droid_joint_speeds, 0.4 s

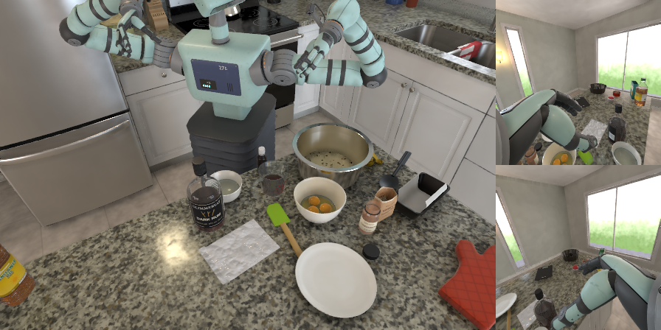R joints 108 70 -37 127 -127 102 -87, 372 -60 1369, 26 74 -62, 95 -29 4, 81, tips 13 -10 103, 18 89 104, 3 90 105. L joints -26 79 93 131 139 -96 99, 271 348 1307, 39 -60 -70, -91 -37 -18, 49, tips 13 -10 105, 18 -71 105, 4 -72 105. Torso joints 271. Camera 1077 525 1687, -69 -29 -66, -35 93 -5

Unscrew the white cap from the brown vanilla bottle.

[0.00, 0.00, 0.00, 0.00, 0.00, 0.00, 0.00, 0.00, 0.000, 0.000, 0.000, 0.000, 0.000, 0.000, 0.000, 0.000, 0.000, 0.25, -0.10, -0.38, 0.06, 0.09, 0.14, -0.78, 0.43, 0.000, 0.001, 0.000, 0.000, 0.001, 0.000, 0.000, 0.005, 0.000, 0.000]
